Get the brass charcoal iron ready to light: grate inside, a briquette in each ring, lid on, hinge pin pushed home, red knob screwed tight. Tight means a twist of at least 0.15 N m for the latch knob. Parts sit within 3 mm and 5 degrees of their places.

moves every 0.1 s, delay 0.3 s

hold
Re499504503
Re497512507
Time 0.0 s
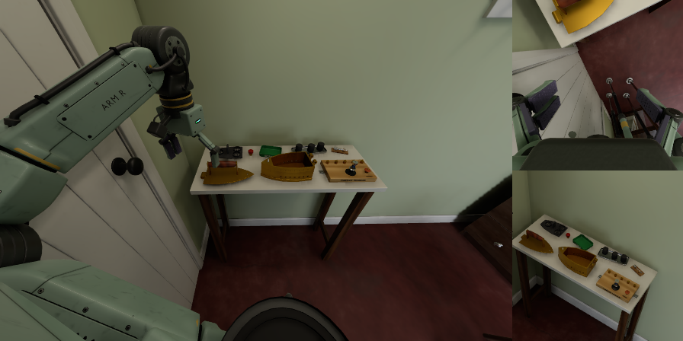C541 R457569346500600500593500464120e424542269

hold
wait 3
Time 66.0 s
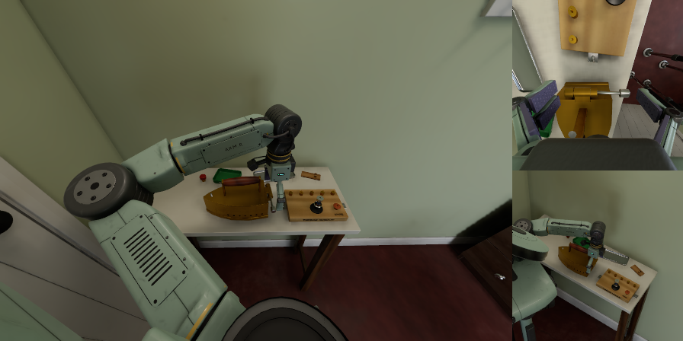C541 R513604348500600500513500401120e436557304

hold
R500505500
R501511500
R501515500
R500516501
R500512500
R500507500
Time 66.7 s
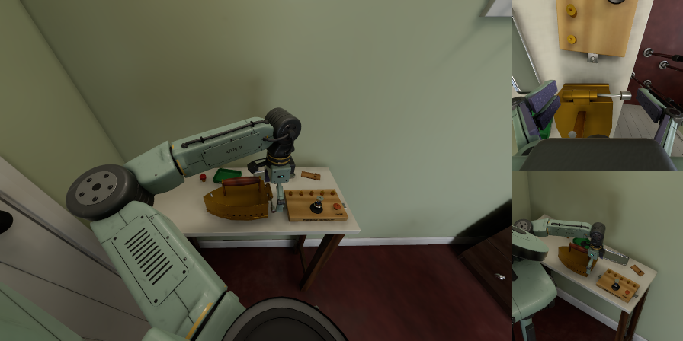C541 R513607348500600500513500401120e436558304

hold
R500498500500499500493
R500497502
R499496504500500500487
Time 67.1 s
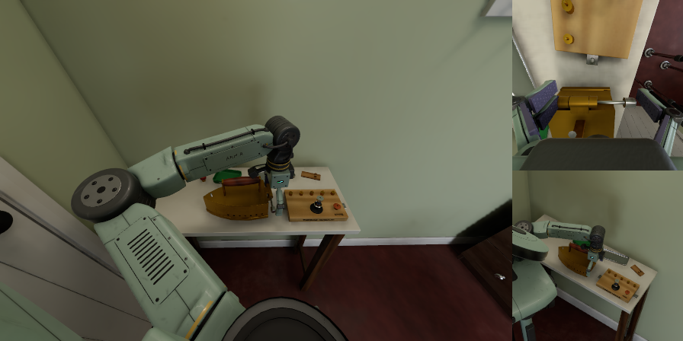C541 R513611348500600500513500401120e435561305

R499496504
R499496505500500500485e500495499
R499497504
R499497505500500500486
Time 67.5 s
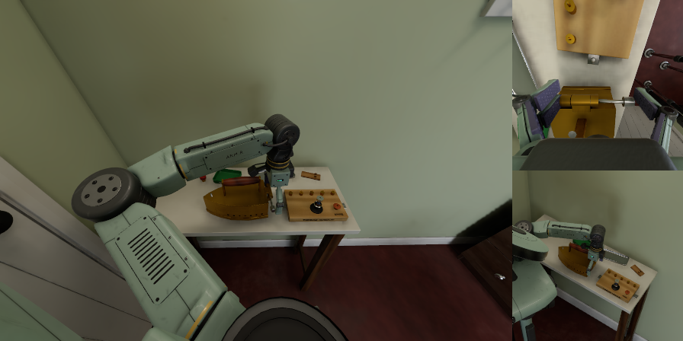C541 R513610349500600500513500401111e435560305

R499497504
R499497505500500500485
R500498504
R499498505501500500485
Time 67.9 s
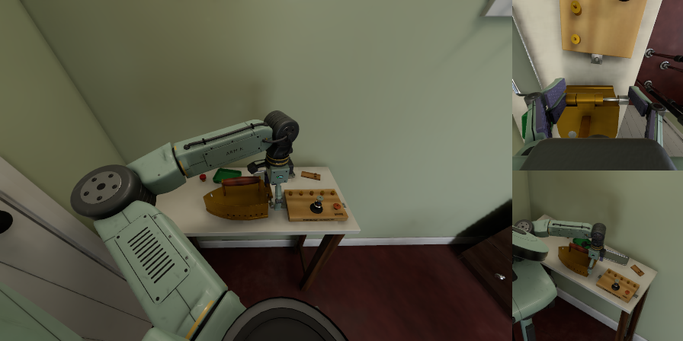C541 R513609351500600500513500401097e436559305

R499498504
R499498504500500500476
hold
hold
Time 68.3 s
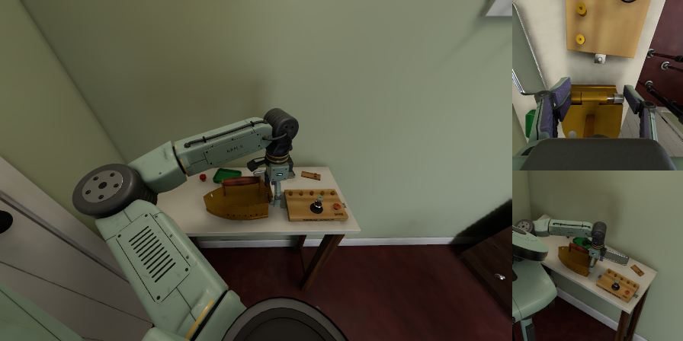C541 R513608353500600501514500401083e436559306

R500500499
hold
hold
hold
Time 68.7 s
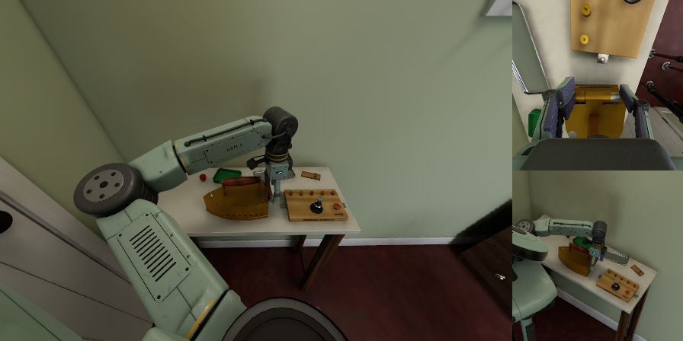C541 R513607354500600501514501401073e437558306

hold
R500501499500500500510
R500501499500500500508
R500500499
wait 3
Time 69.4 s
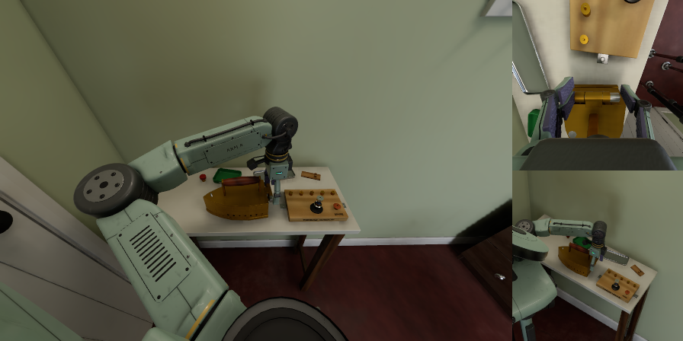C541 R513608354500600501514501401077e437559306

hold
hold
R500501501
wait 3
R500493500
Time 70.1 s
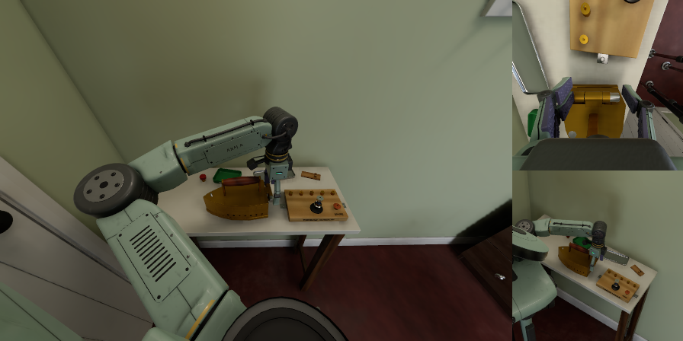C541 R513608354500600501514501401082e437559306

R500485500
R500473500500494500500e504485499
R498463501499487500460e505476496
R493454503500479500500e505470492
R486453506500472500500e503470488
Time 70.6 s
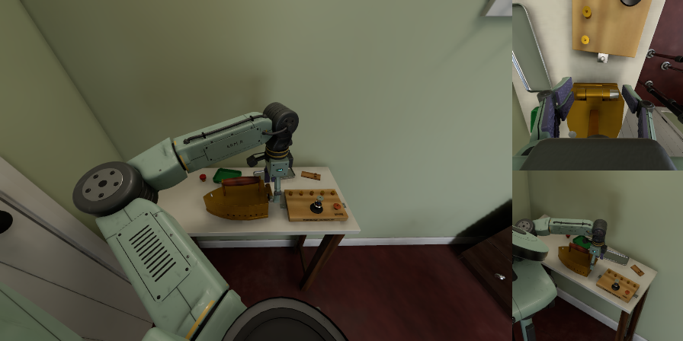C541 R513605354500600501514501401082e437558306

R475460511500468500500e500475485
R466473516499467500500e497482484
R459487519500467500500e493489483
R456498520500466500500e492493484
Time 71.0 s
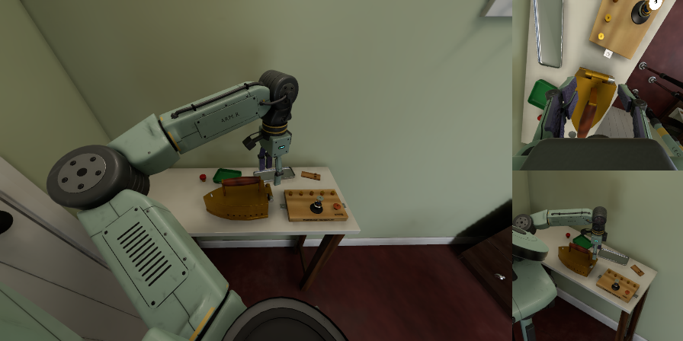C541 R509586356500600500546500411064e439547303

R457507520500466500500e492498487
R459511520500466500500e494500490
R460513519500466501500e495501492
R460515518500466501500e495501493
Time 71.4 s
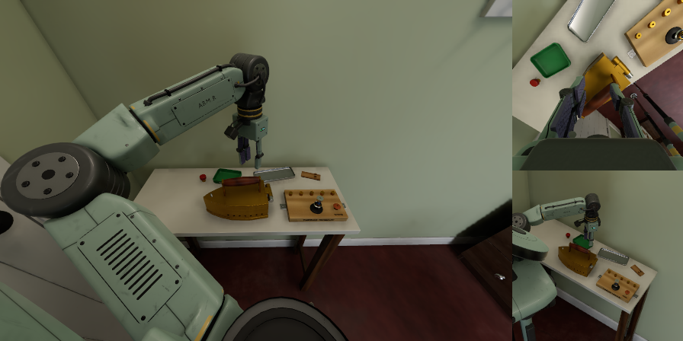C541 R492581363500600500582500442042e436542296

R461517518501466501500e496502495
R461519518501466500500e496504497
R461520518500467500500e497506500
R460521519500467500500e498507502
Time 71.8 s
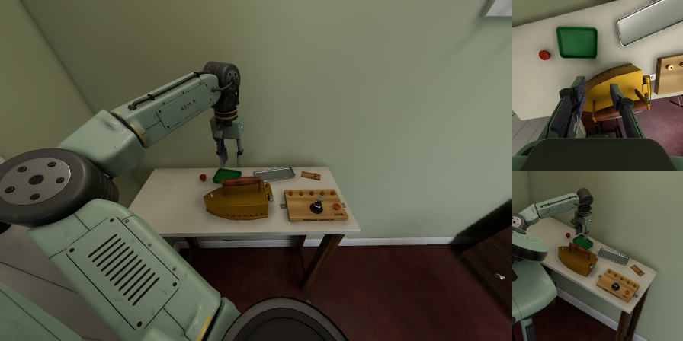C541 R475587371500600500599500488042e434542293

R460523519500468501500e499508504
R460525519501468501500e499510507
R462527518501471501500e498513506
R464529517501474500500e499514509
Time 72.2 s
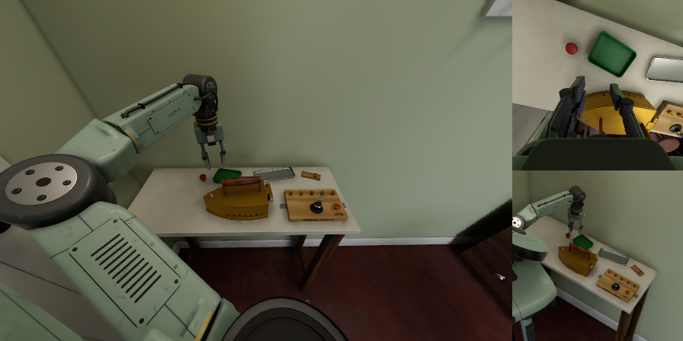C541 R459595378501600500593500536042e433544292

R476527512500483500500
R487523507500491500500
R496515502
R498508500
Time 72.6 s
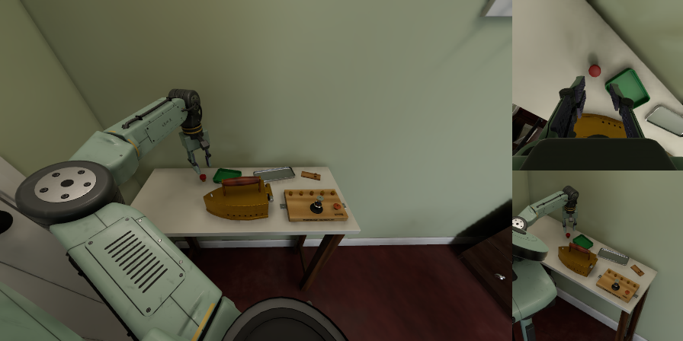C541 R445605385500600500575500566042e433549295

R500503500501500501500
hold
hold
hold
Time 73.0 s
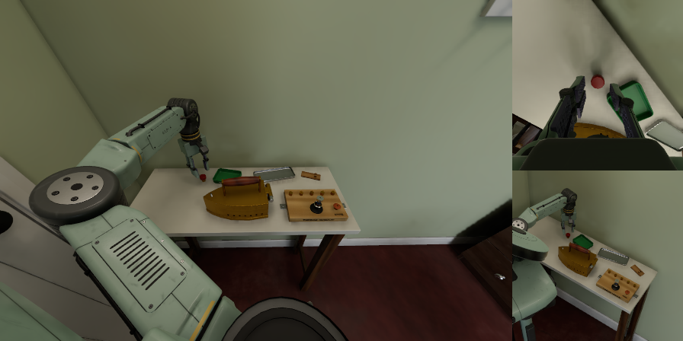C541 R441612386501600500569500572042e432553297

hold
R500505500
R500510500
R500515500
R500515501
R500512501
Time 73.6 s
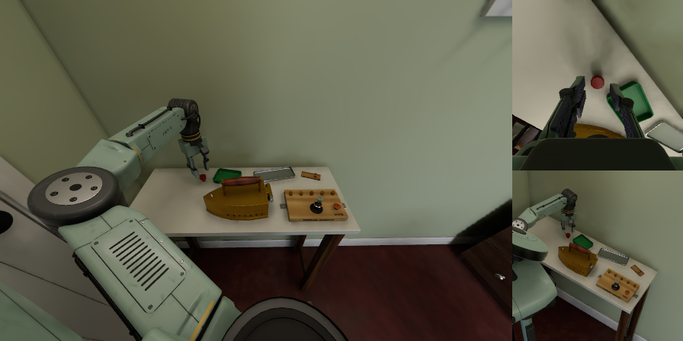C541 R441612387500600500569500572042e432553297

R500506500
R500503500
R500501500
hold
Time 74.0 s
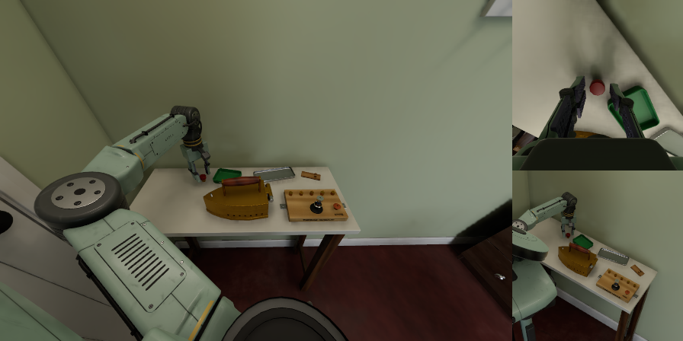C541 R441618387500600500569500572042e431556297

R500500500500500500480
hold
hold
hold
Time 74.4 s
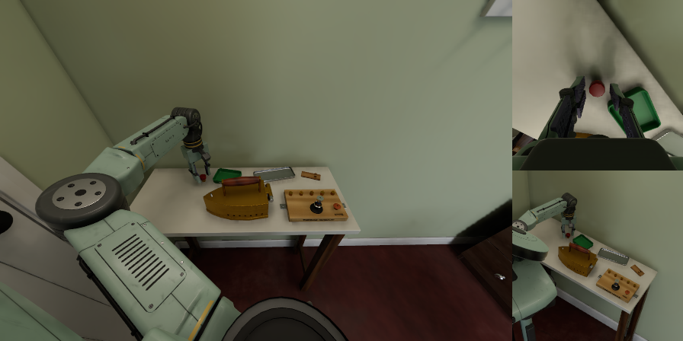C541 R441619387500600500569500572042e431557297

hold
hold
hold
hold
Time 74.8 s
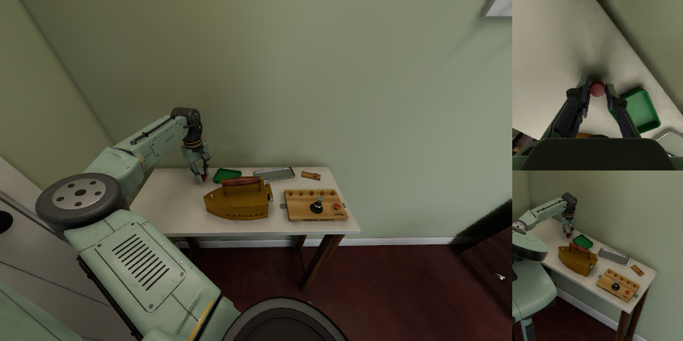C541 R441619387500600500569500572026e431557297

R500495499500499500500
R501489498500496500500
R504482492500489500500e500486493
R507478486500481500500e499480488
R510476479500474500500e497479483
R512476476499470499500e493490480
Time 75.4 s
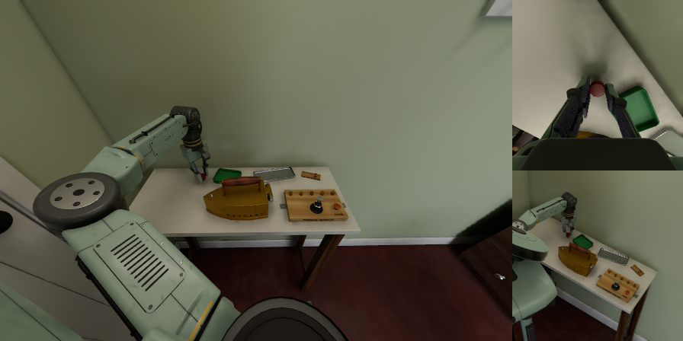C541 R441618386500600500568500573026e431556296

R513478474499468499500e493491479
R513480474499468499500e493494481
R513480474499467500500e493495481
R512481475499468500500e494495482
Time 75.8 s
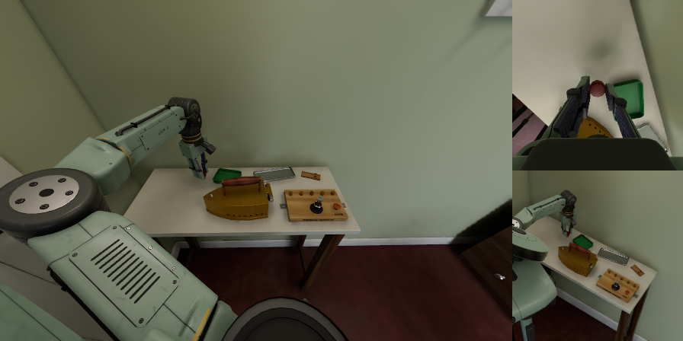C541 R445608379500600501539500592026e429549290

R512482475499468500500e494498483
R513482474500467500500e495495481
R514482473500467499500e497491479
R514483471499467499500e496495481
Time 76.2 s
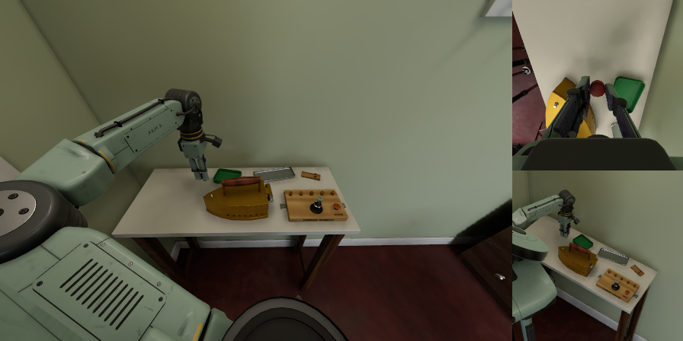C541 R451600368500600500495500600026e427546281

R515485470499469499500e496497481
R514490472499474500500e496499483
R510499479499482500500e496502487
R506508489499491500500
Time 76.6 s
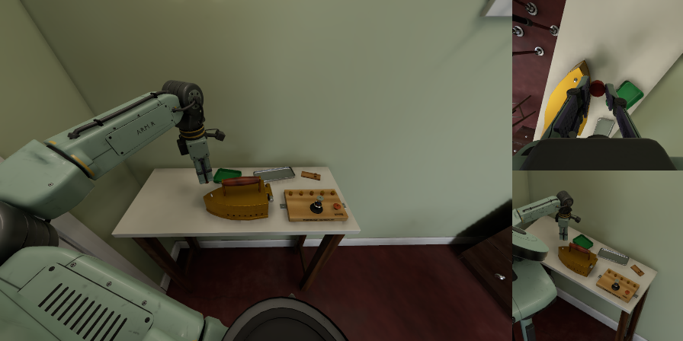C541 R456592357500600500451500587026e425543273

R502510496500496499500
R501506499
R500502500500500500500
R500501500
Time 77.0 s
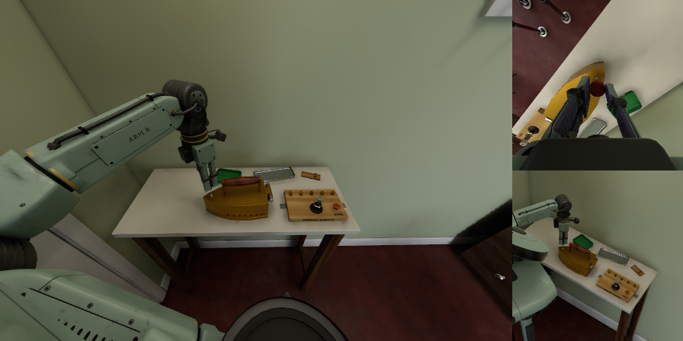C541 R461591349500600500429500571026e423544268

hold
hold
hold
hold
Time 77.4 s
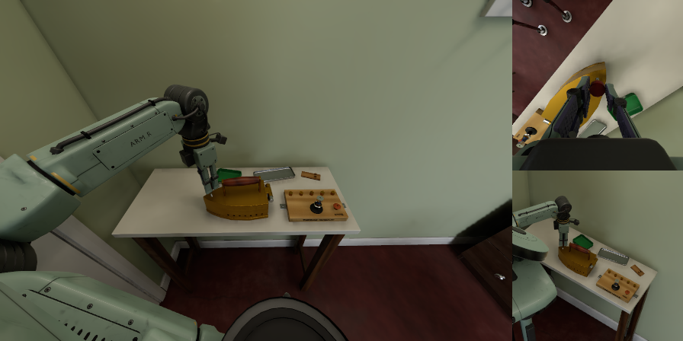C541 R461593348500600500428500570026e423545267

hold
R500502500
R500504501
R500505501
R500505500
R500505500
R500505500
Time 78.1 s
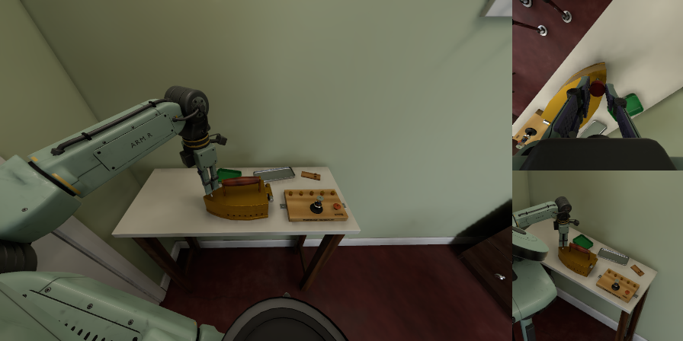C541 R461593348500600500428500570026e423545267

R500505500
R500504500
R500502500
hold
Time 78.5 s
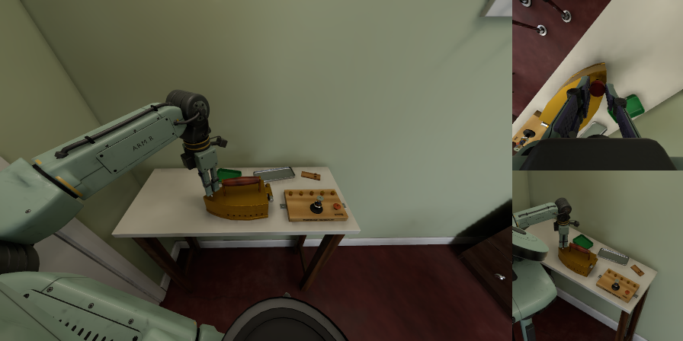C541 R461596348500600500428500570026e422546267

hold
R500503500
R500505500500501500500
R500504500500506500500
R500501500500514500500
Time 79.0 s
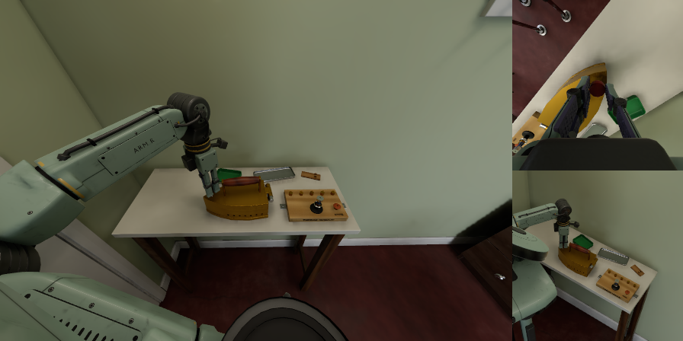C541 R461597348500600500428500570026e422547268

R500500500500528500500e497509502
R500501500500541500500
R500501500500552500500e496517505
R501501500500558499500
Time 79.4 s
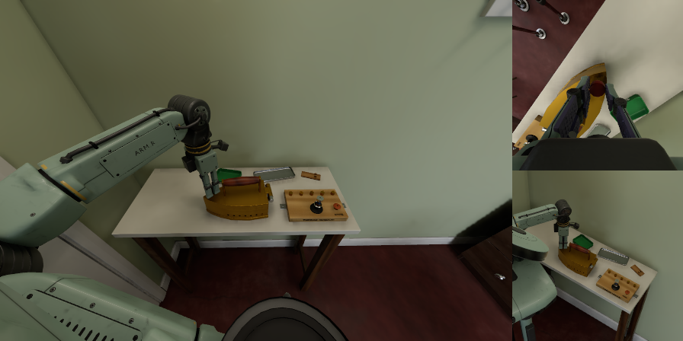C541 R461598348500600500435500576026e422548268

R501501500500561499500e499505501
R501501500500562500500e500501501
R501501500500562500500e500500500
R501501500500561500500e500501501
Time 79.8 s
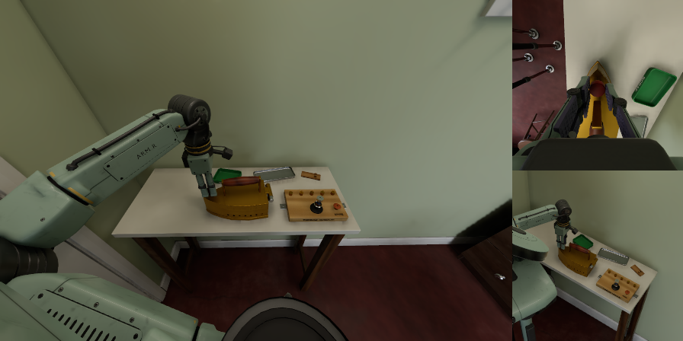C541 R461598348500600500497500600026e420555270

R501501500500561500500e499503500
R501501500500561500500e500498499
R501501500500563500500e499503500
R501501500500563500500e501497500
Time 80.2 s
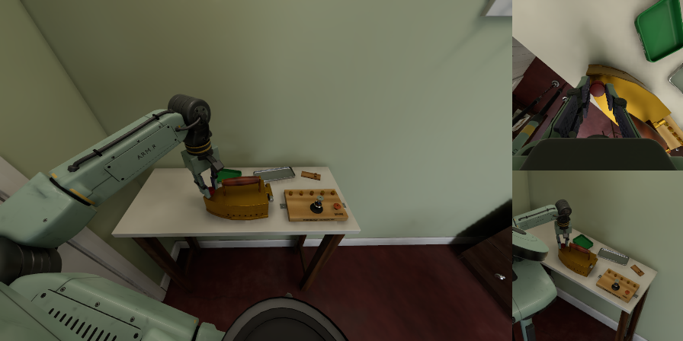C541 R461598349500600500575500566026e420555270

R501501500500561500500e500501500
R501501500500562500500e500499499
R501501500500562500500e500500500
R501501500500562500500e500501501
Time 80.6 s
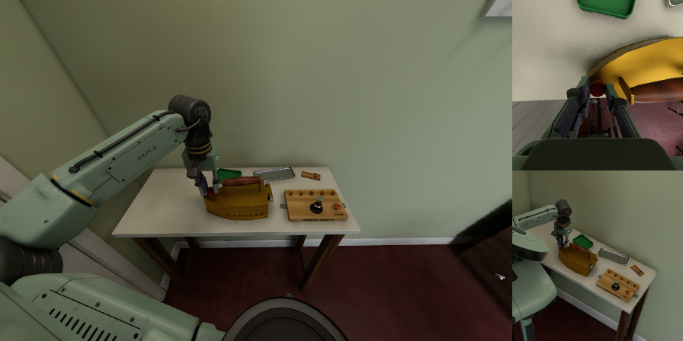C541 R461598349500600500599500486026e420555270

R500501500500563500500e500499499
R500501500500562499500e499503500
R500501500500562500500e500498498
R501501500500561500500e499502499
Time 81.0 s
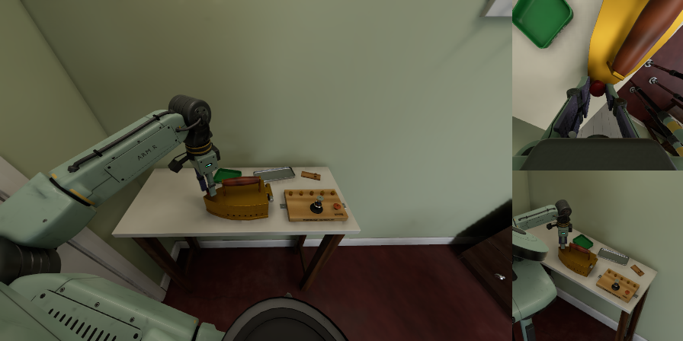C541 R461598348500600500553500415026e420555270

R500501500500561500500e500498498
R500501500500562500500e500501500
R500501500500561500500e500501500
R500501500500561500500e500500500
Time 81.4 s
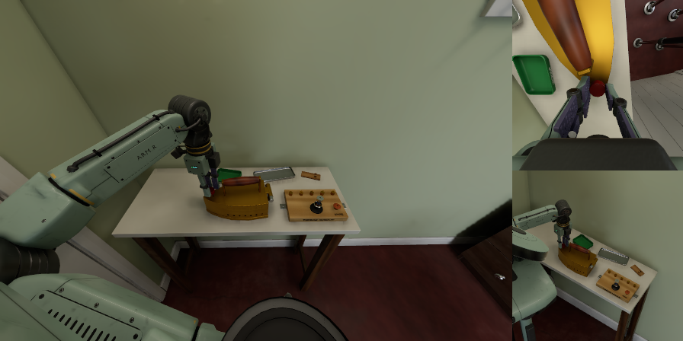C541 R461598348500600500469500405026e420555270

R500501500500557500500e499504501
R500501500500549500500
R500501500500536500500e498512504
R500501500500523500500
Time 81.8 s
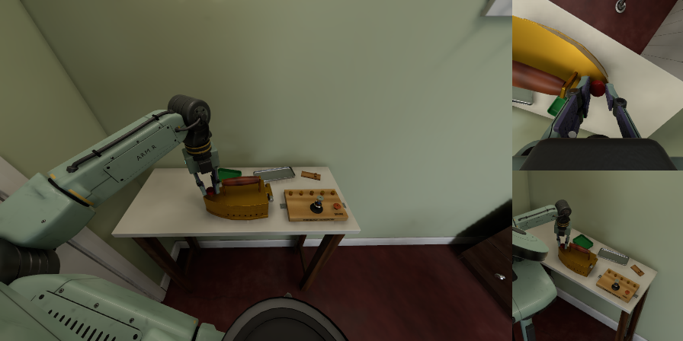C541 R461598348500600500407500463026e420555270

R500501500500511500500
hold
hold
R500501500499494500510
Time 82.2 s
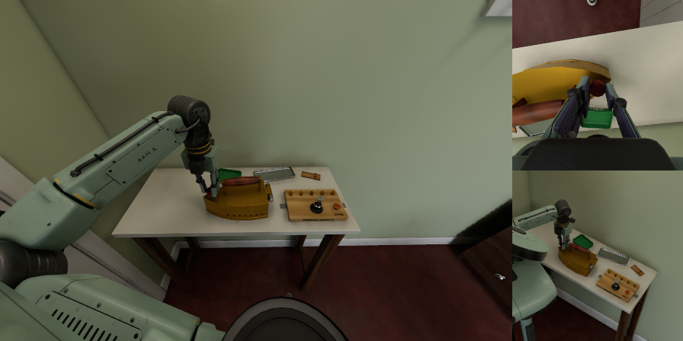C541 R461598348500600500401500515026e419558271

R500501500499485500507e501494498
R500500500500472500500
R500499499500459500500e502486494
R500500500500448500500
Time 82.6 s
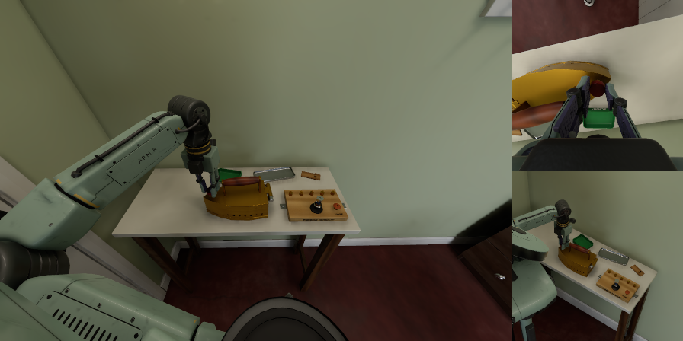C541 R461599348500600500401500516028e419559271

R500500500500441500500e504479492
R500500500500439500500
R500499500500438500500e507475492
R500500500500439500500e503490497
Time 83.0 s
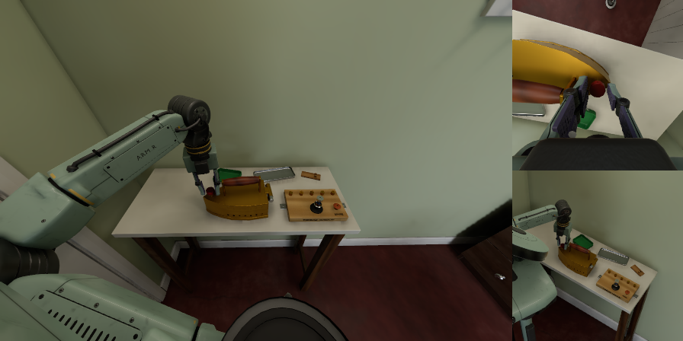C541 R461598348500600500407500464033e420554269

R500500500500439500500
R500501500500439500500e499502500
R500500500500438500500
R500500500500439500500e499503501
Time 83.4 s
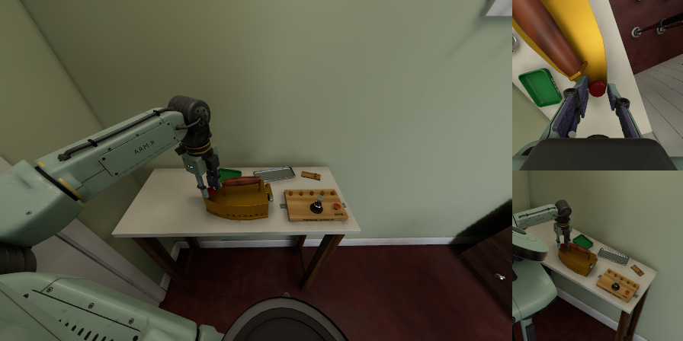C541 R461598348500600500467500406033e422546267

R500500500500439500500
R500500500500439500500e499503501
R500500500500438500500
R500500500500438500500e499503501
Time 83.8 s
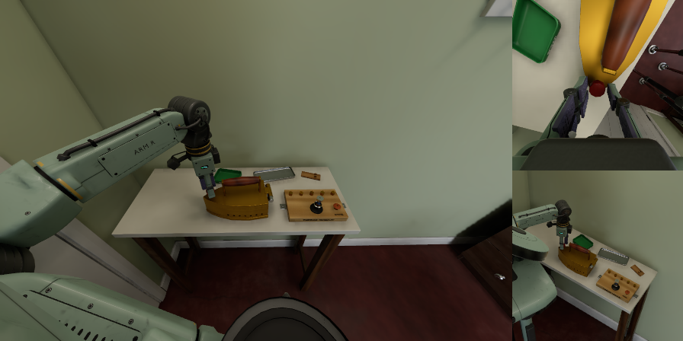C541 R461599348500600500550500414033e422546267

R500500500500437500500
R500500500500439499500e499504501
R500500500500439500500
R500500500500438500500e499504502
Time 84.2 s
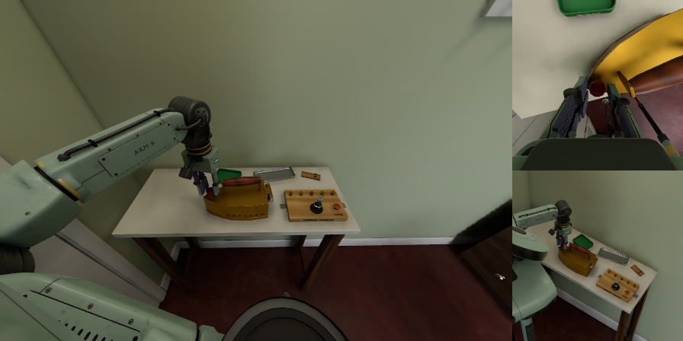C541 R461599348500600500598500483033e422546267

R500500500500438500500
R500500500500438499500e499504501
R500500500500439500500
R500500500500439500500e500503503
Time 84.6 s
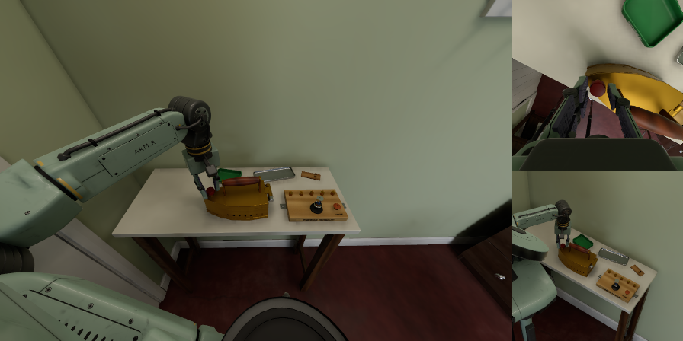C541 R461599348500600500578500563033e422546267

R500500500500439500500
R500500500500444499500
R500500500500450500500e502494499
R500499500500465500500e498506502
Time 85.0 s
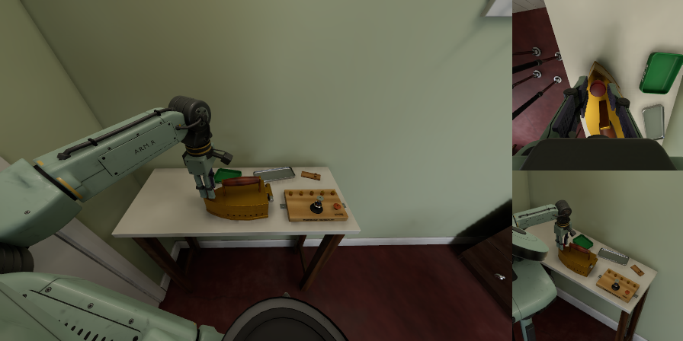C541 R461599348500600500502500600033e423545267

R500500500500479500489
R499500500500495500500
R500500500500510500500
R500500500500528500500
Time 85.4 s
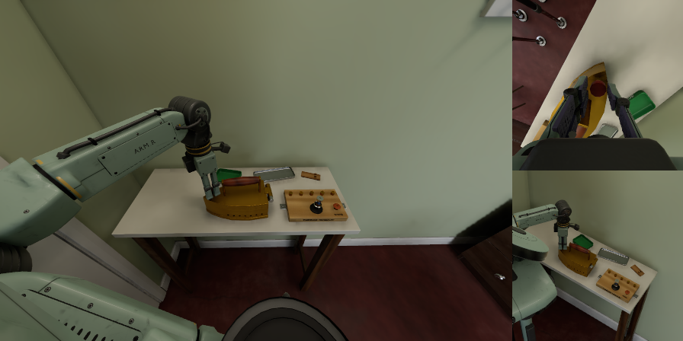C541 R461599348500600500438500578033e423545267

R501500500500541500500
R501500500500552500500e495518505
R501500500500558500495
R501500500500561500500e497517507
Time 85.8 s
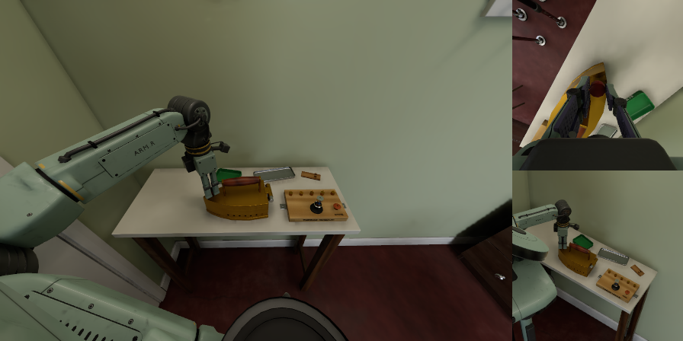C541 R461599348500600500441500581026e422548267

R501500499500562500500e499504501
R501500499500564500500e500503502
R501500499500563500500e501497499
R501500499499562500500e500500500
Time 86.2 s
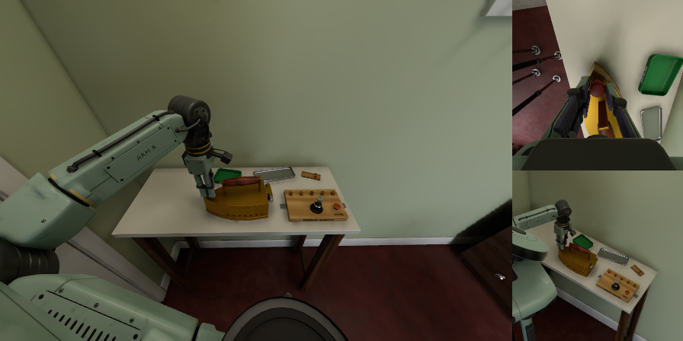C541 R461599348500600500520500598026e420555270

R501500499499563500500e500497499
R500500499499563500500e500499500
R500500499500562500500e499505501
R500500499500563500500e500500500
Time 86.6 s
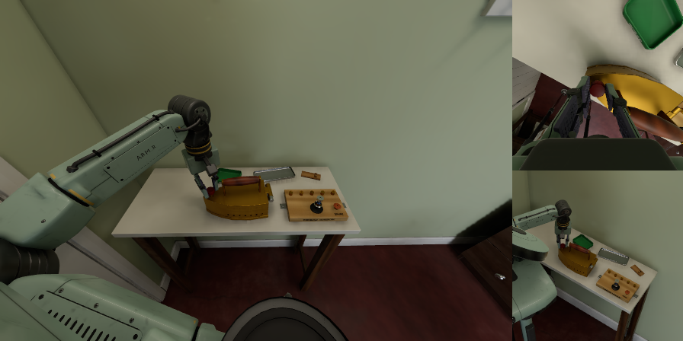C541 R461598349500600501588500547026e420555270

R500501499500563500500e500501500
R500501499500561500500e501497499
R500501499500561500500e500500500
R500501499500562500500e500499500
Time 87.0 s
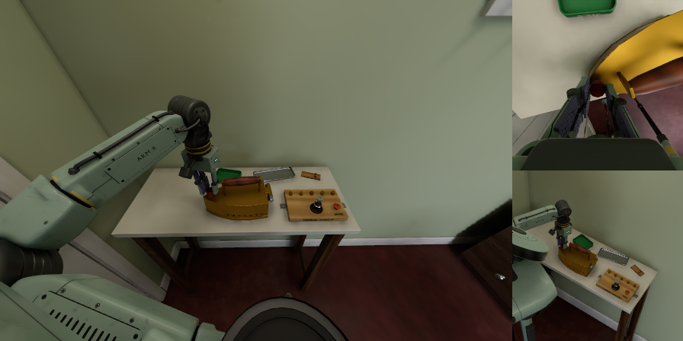C541 R461599348500600500592500461026e420556270

R500501500500563500500e500499500
R500501500500562500500e500503502
R500501500500562500500e500499499
R500501500500561500500e499503500
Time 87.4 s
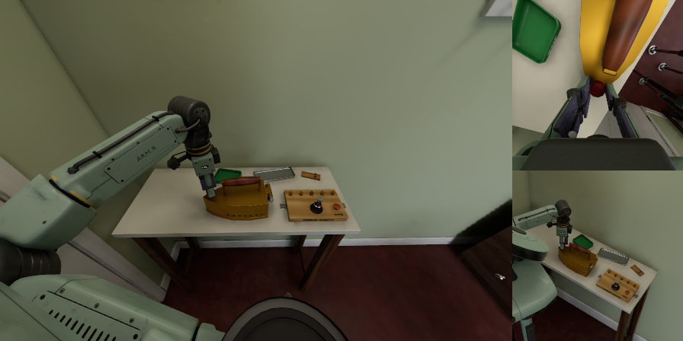C541 R461599348500600500530500405026e420555270

R500501500500562500500e500497498
R500501500500563500500e500501500
R500501500501562500500e499505501
R500501500500556500500e500500500
